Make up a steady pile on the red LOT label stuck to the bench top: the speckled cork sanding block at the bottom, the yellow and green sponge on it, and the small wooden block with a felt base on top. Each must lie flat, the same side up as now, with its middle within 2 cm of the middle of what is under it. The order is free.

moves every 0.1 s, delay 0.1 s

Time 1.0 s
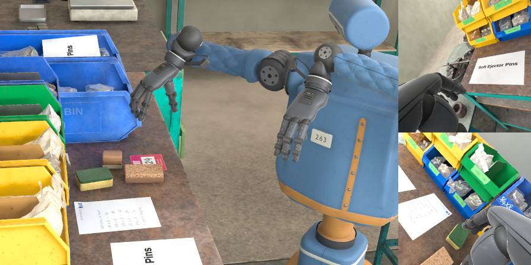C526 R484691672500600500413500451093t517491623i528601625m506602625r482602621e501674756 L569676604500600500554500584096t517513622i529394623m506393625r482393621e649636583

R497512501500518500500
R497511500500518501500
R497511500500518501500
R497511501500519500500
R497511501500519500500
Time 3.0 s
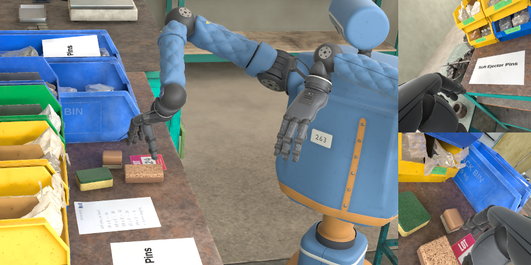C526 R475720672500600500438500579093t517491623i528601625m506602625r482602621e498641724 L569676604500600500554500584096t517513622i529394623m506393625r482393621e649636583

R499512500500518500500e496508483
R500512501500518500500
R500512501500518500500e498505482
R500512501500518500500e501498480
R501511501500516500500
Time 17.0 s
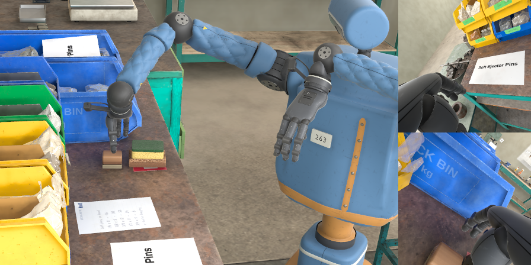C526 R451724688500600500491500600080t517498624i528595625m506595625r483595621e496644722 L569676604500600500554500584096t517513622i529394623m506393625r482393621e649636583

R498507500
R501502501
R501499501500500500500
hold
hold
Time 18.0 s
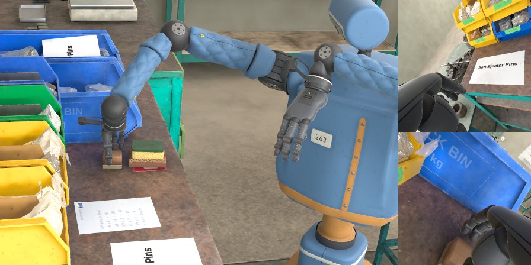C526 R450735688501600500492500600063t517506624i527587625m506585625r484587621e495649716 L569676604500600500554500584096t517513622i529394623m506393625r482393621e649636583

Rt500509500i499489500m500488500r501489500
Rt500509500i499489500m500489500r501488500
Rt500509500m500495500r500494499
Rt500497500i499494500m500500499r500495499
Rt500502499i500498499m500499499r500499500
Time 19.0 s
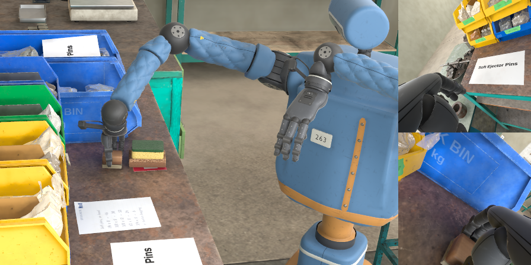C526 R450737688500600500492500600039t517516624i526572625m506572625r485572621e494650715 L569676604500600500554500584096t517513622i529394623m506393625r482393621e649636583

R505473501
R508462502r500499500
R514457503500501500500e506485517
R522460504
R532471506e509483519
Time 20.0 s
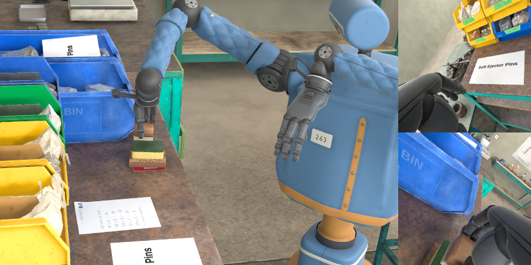C526 R474715694500600500494500600039t517516624i526571625m506571624r485572621e501635732 L569676604500600500554500584096t517513622i529394623m506393625r482393621e649636583

R506506501
hold
hold
hold
R502502500
R502506500
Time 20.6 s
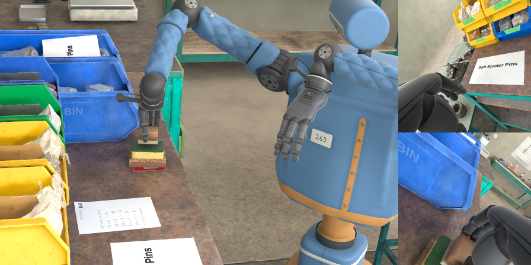C526 R476718694500600500495500600039t517516624i526571625m506571624r485572621e502635732 L569676604500600500554500584096t517513622i529394623m506393625r482393621e649636583

R501507499
R501506499
R502503500
hold
hold
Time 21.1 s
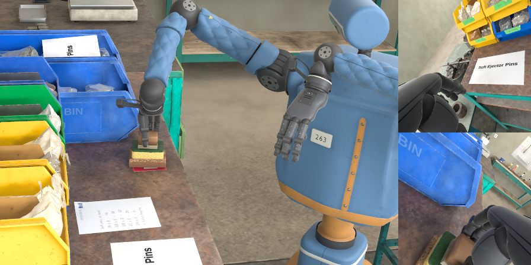C526 R476722693500600501495499600039t517516624i526571625m506571624r485572621e501636730 L569676604500600500554500584096t517513622i529394623m506393625r482393621e649636583

Rt500505500i500498500m500497500r500499500
Rt499500500i500499500m500499500r500499500
Rt500499500i500501500m500501500r500501500
Rt500499500i500502500m500502500r500502500
Rt500498500i500503500m500503500r500503500
R501497501t500497500i500503500m500503500r500504500
R502490501t500493500i501510500m500510500r499510500
R503481500t500489500i501514500m500514500r499513500
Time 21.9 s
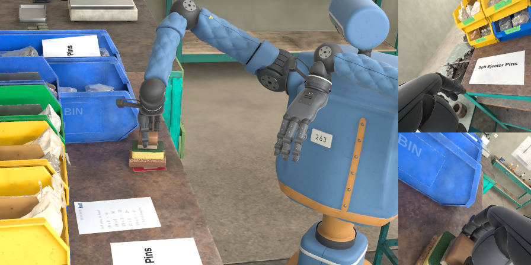C526 R476722694500600501495500600045t517513624i526575625m506575625r485575621e501636730 L569676604500600500554500584096t517513622i529394623m506393625r482393621e649636583

R507468499t500486500i502517500m500518500r499516500
R511457499t500485500i502516500m500517500r499516500e514477503
R518453498t500492499r499512500e519470500
R523457497e519473501
R521469497
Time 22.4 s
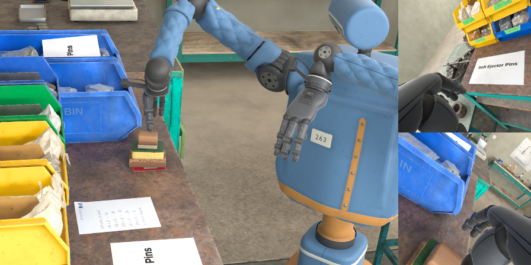C526 R480704693500600500495500600087t517494624i528598625m506598625r483597622e507626733 L569675604500600500554500584096t517513622i529394623m506393625r482393621e649636583

R515481498
R508491499
R503496500
hold
hold
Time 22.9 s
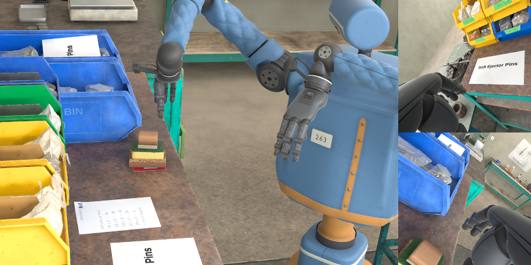C526 R486695692500600501495499600088t517495623i528599625m506599625r483599621e511621734 L569676604500600500554500584096t517513622i529394623m506393625r482393621e649636583

hold
hold
hold
hold
hold
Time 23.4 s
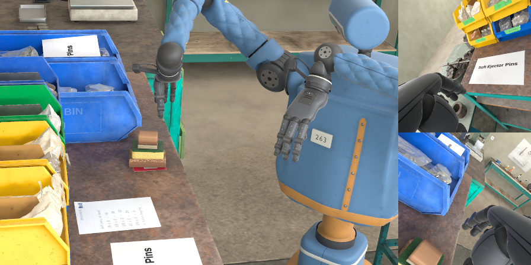C526 R486695692500600501495499600088t517495623i528599625m506599625r483599621e511621734 L569675604500600500554500584096t517513622i529394623m506393625r482393621e649636583

hold
hold
hold
hold
hold
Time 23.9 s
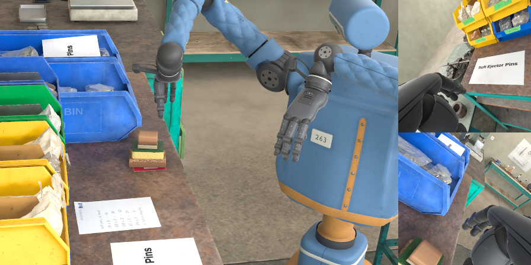C526 R486695692500600501495499600088t517495623i528599625m506599625r483599621e511621734 L569675604500600500554500584096t517513622i529394623m506393625r482393621e649636583

done
